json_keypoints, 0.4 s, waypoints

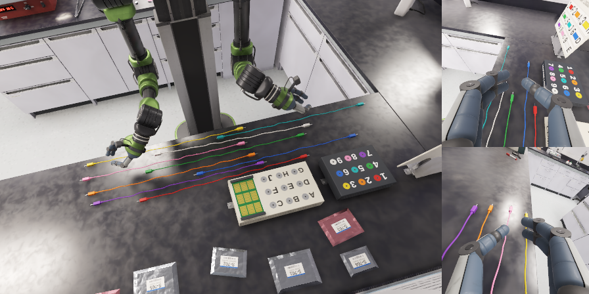R 438 -402 113, -5 -89 -45, -92 -13 36, 20, tips 0 -19 145, 12 18 147, -12 18 147. L 480 345 234, -7 84 -54, 100 10 1, 20, tips 0 19 145, 12 -18 147, -12 -18 147. Base. Camera 986 -51 920, -51 7 -86, 24 97 -6
{"right": {"points": [444.4, -295.7, 167.5, 456.5, -399.8, 105.7, 419.6, -404.9, 120.2], "thumb": [0.0, -19.0, 145.2], "index": [11.5, 18.1, 146.5], "middle": [-11.5, 18.1, 146.5]}, "left": {"points": [488.7, 244.7, 299.0, 499.7, 347.1, 234.2, 459.8, 343.3, 233.7], "thumb": [0.0, 19.3, 145.3], "index": [11.5, -18.0, 146.6], "middle": [-11.5, -18.0, 146.6]}, "base": [0.0, 0.0, 0.000]}

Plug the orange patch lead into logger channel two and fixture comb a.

{"right": {"points": [488.0, -377.4, 187.4, 506.2, -477.5, 120.7, 467.7, -483.2, 130.7], "thumb": [0.0, -19.0, 145.0], "index": [11.5, 18.5, 146.1], "middle": [-11.5, 18.5, 146.1]}, "left": {"points": [498.0, 98.0, 204.3, 515.6, 198.3, 137.6, 476.1, 202.4, 145.7], "thumb": [0.0, 18.5, 145.1], "index": [11.5, -18.6, 146.3], "middle": [-11.5, -18.6, 146.3]}, "base": [-0.1, 0.0, 0.000]}
